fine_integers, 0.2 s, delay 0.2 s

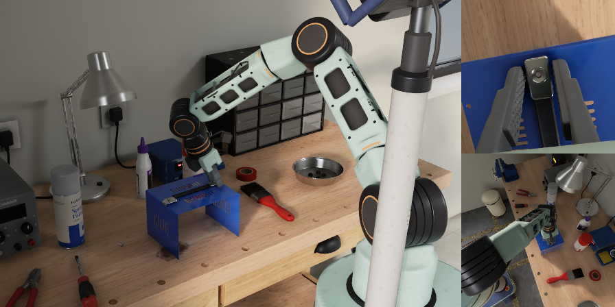R 601 -102 129, -8 -42 -91, -98 18 0, 24. Camera -419 971 884, 61 -68 -41, -74 -68 2
60106,-10243,12944,17743,-21360,3961,2448

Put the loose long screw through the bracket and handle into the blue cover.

60455,-9411,15527,18742,-20778,4049,1448
